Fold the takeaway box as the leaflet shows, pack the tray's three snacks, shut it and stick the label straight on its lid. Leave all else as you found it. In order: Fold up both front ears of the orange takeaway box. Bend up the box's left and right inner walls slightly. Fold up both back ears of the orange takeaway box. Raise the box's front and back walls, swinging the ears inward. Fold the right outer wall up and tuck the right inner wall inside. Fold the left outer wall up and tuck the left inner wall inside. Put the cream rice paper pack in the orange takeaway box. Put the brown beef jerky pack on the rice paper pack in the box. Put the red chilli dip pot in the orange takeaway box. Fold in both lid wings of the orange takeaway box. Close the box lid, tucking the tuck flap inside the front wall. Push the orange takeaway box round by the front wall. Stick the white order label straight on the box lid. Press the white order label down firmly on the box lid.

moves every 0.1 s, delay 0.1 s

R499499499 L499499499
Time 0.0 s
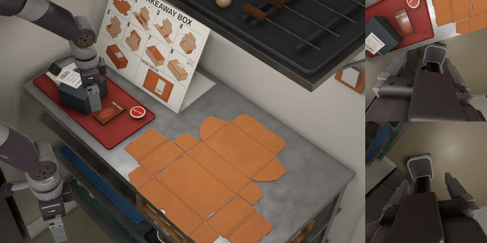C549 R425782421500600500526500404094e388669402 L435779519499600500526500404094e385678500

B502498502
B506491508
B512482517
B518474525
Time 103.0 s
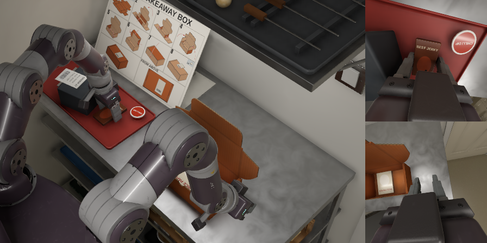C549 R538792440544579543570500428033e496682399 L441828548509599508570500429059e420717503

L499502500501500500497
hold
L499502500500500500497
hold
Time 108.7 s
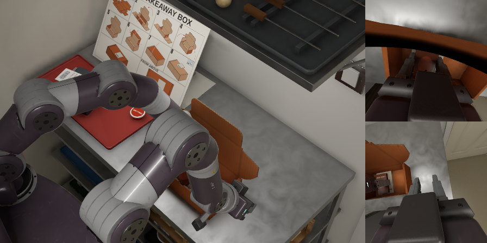C549 R538792440544579543570500428033e496681399 L504825486509599508571500429055e460712464

hold
hold
hold
L499476500
L497455502
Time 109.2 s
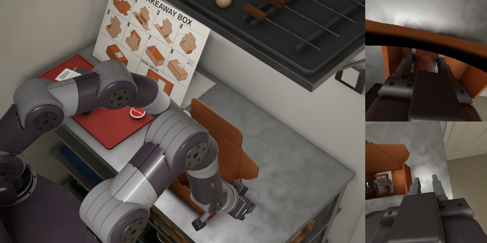C549 R539792440544579543570500428033e496681399 L503824486508599508571500429066e458709464

L487455510501501499500
L476466521501502499500
L468480531501503500500
L464492537501503500497
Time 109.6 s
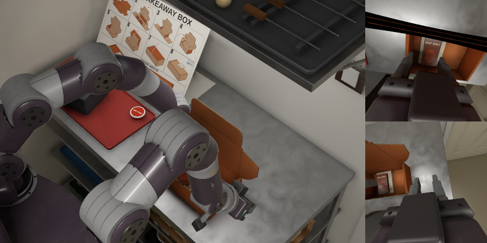C549 R538792440544579543570500428033e496681399 L497806492511599509569499428066e449697467

L464497541501503499500
L466497543502503499500
L467498544502503499500
L469499545502504499500
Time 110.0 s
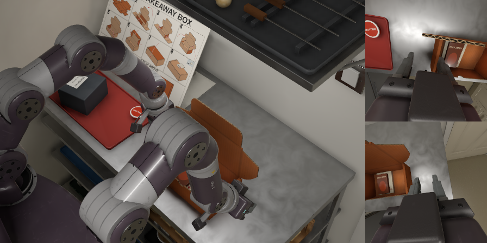C549 R538792440544579543570500428033e496681399 L482805510513599510565499424063e440695477

L470500546502504499500
L470502546502503499500
L471508544502503499500
L472515540502503499500
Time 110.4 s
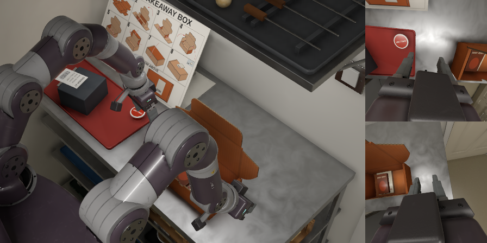C549 R538792440544579543570500428033e496681399 L470806531516598511561499421063e432700488

L476518531502503499500
L482517522
L489511513501501500500
L495505506
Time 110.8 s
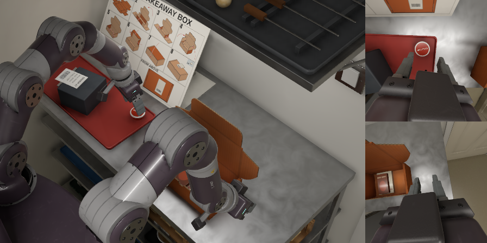C549 R538792440544579543570500428033e496681399 L461814543517598511558499418063e428707496

L498502502501500500500
L499500501
hold
L499499499
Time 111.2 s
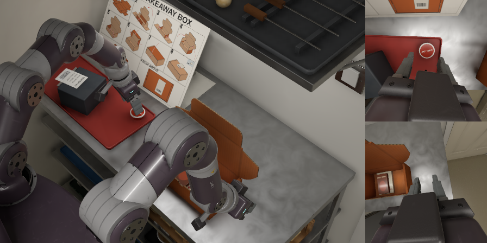C549 R538792440544579543570500428033e496681399 L460815545517598512557500418063e427708496

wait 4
L500499499
L501499498
hold
hold
hold
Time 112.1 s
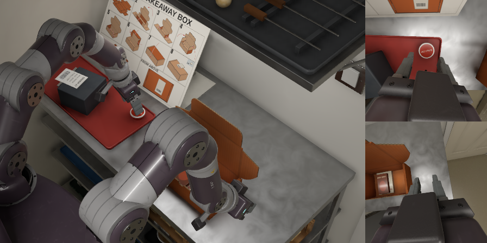C549 R538792440544579543570500428033e496681399 L461815544517598512557500418063e428708496

L503513502
L506526504
L505523503
L502512502501500500497
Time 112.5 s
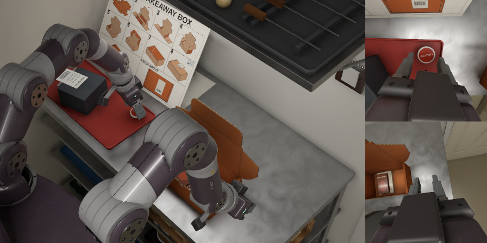C549 R538792441544579543570500428033e496681399 L463823546517598511557500418063e430715498

L500505500
L500502499500500500497
L500501498
L500500498500500500497
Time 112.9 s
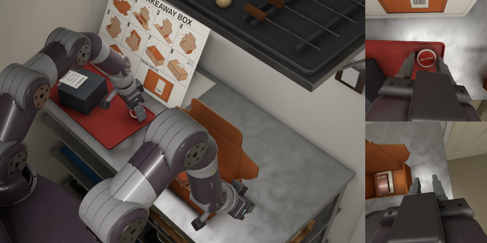C549 R538792440544579543570500428033e496681399 L463825546517598512557500418057e430717499

L501500498
hold
L500501499
L500502499
